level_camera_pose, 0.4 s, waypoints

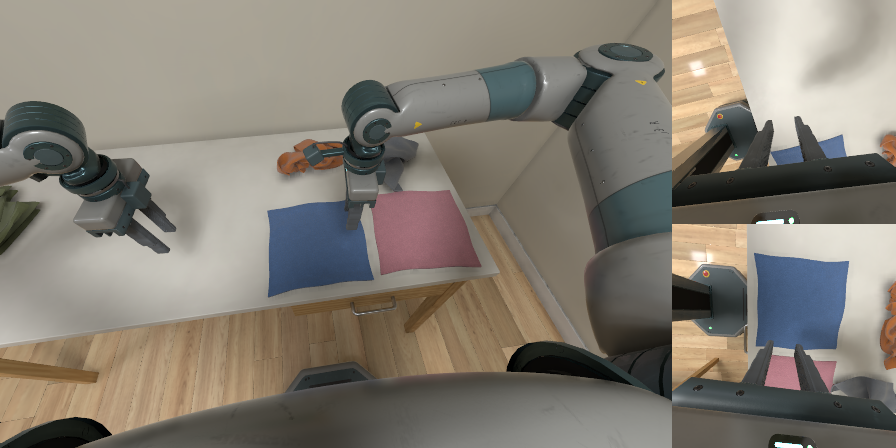R 34 479 355, -6 100 4, -6 -4 100, 40. L -361 472 292, 2 100 5, -6 -4 100, 40. Base. Head -8 55. Camera 1489, 0 82 57, 100 0 0
R509620339494600504494496600040 L410618323502600505494496600040 B500500500 E500500

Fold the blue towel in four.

R510637368498600501486499599040 L438633354500600501486499599040
